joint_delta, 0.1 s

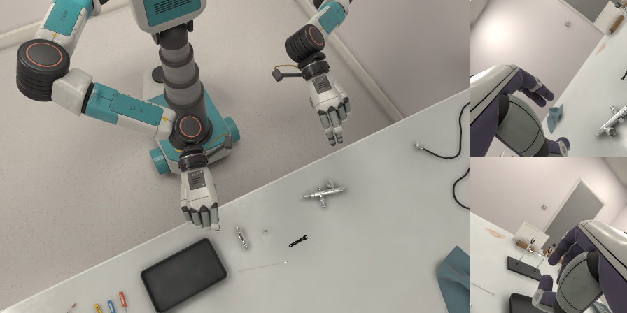R joints 110 35 -121 94 19 -63 114, 732 -181 1025, 60 -8 -80, 76 -26 60, 3, tips 17 32 104, 18 63 105, 7 36 87, -8 31 78, -18 32 70. L joints 60 45 -50 113 18 -62 38, 652 163 1045, 60 9 -80, -78 30 -55, 55, tips 15 -13 122, 23 -83 123, 6 -83 123, -8 -31 78, -18 -32 70. Torso joints 370. Camera 1019 -267 1928, -42 20 -89, 45 89 -1

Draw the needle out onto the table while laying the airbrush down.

done
